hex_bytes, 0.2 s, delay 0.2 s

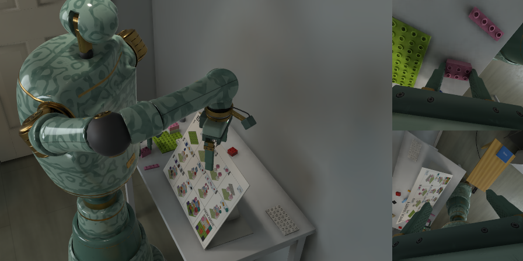R 66 790 877, 0 100 0, -33 0 -94, 110. L -201 1280 1421, 0 100 -1, -75 -1 -66, 47. Base. Camera 1302, 1 63 77, 100 -2 0

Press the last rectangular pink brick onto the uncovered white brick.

8008008008008008000008047FF7C77F9801800AB0800800800
